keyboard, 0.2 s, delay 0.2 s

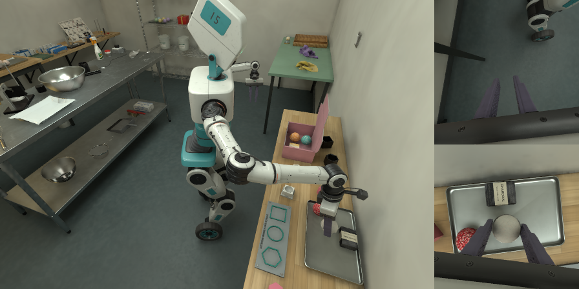R 411 780 418, 20 97 -14, -57 0 -82, 61. L 257 822 1478, 0 98 -21, -100 -1 -2, 30. Base. Camera 852, -2 65 76, 100 3 0

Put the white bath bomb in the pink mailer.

R> r17 w35 q1 x6
